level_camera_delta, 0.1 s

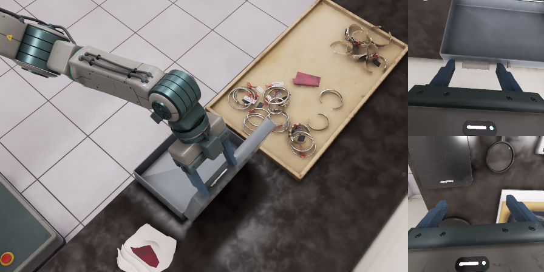R -471 858 -235, 0 100 0, 67 0 74, 110. L 33 791 338, 37 87 -33, 66 0 75, 76. Camera 1029, 1 88 47, 100 -1 0

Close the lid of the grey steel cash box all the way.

R500500500500500500500 L500500500500499499470
